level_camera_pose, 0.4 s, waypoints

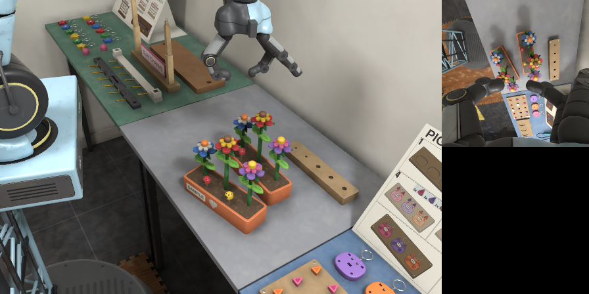R 50 470 838, -1 100 0, 96 1 28, 40, tips 0 -33 158, 30 123 159, 0 30 160, -30 125 157. Camera 794, 1 63 78, 100 -2 0
R513618460499600500596501528040t500500500i500500500m500500500r500500500

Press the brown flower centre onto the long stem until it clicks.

done
